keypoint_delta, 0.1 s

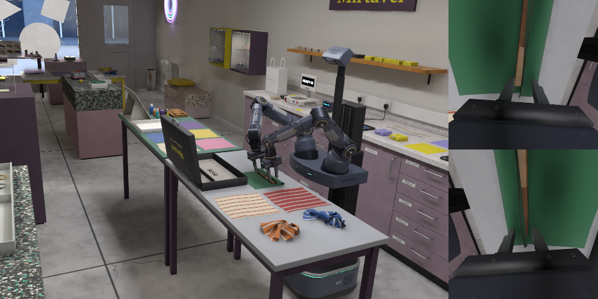R 245 884 2457, 20 97 10, -88 22 -42, 36. L 314 883 2315, 19 98 9, 88 -21 42, 36. Base. Camera 1774, 1 30 95, 100 -4 0

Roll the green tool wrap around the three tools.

R518502501473512486471497485 L510501512472512487470497486 B500500500
